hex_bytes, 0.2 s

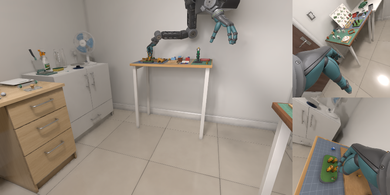R 37 162 1783, 0 100 0, -69 0 72, 0, tips 15 37 124, 20 53 126, 6 44 74, -10 40 66. L 411 24 926, -8 100 1, -58 -6 81, 96, tips 15 12 123, 21 -106 124, 4 -106 125, -13 -107 122. Base. Camera 1063, -1 34 94, 100 3 0

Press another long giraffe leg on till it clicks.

7FE7FC7DE800800800FF87FF80C80080A8117FE800800800800800800800800800800800800000800800800800800800800800800800800800800800800
